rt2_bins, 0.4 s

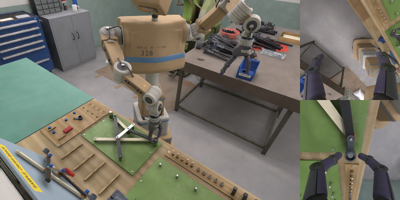R 461 -88 60, 7 6 -100, -61 79 0, 40, tips 0 -28 146, 0 28 147. L 446 310 445, 0 0 -100, 0 -100 0, 126, tips 0 75 146, 0 -74 147. Base. Camera 1147 -311 900, -76 20 -61, 24 97 3

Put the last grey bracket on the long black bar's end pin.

0 128 127 134 128 128 128 172 128 128 128 128 128 128 128 128 128 128 128 128 0 128 128 128 128 128 128 128 128 128
